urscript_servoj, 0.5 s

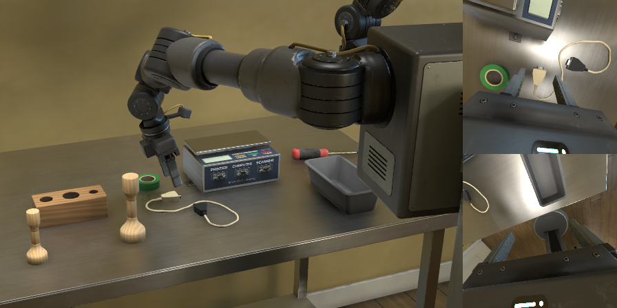R joints 131 -15 -129 98 -35 34 -155, 454 54 259, 0 0 -100, 0 -100 0, 110. L joints 88 33 -125 45 -52 37 33, 649 417 63, 5 -27 -96, -98 -18 0, 56. Torso joints 824. Camera -1017 694 821, 90 -23 -38, -24 -97 1
servoj([2.2930, -0.2559, -2.2470, 1.7049, -0.6152, 0.5871, -2.7056]) # right
rq_move(0) # right
servoj([1.5414, 0.5809, -2.1795, 0.7919, -0.9108, 0.6470, 0.5836]) # left
rq_move(124) # left
set_torso([0.824])

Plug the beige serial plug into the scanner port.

servoj([2.2936, -0.2553, -2.2466, 1.7065, -0.6151, 0.5862, -2.7051]) # right
servoj([1.4378, 0.5308, -2.1907, 0.6726, -0.8432, 0.6808, 0.5714]) # left
rq_move(152) # left
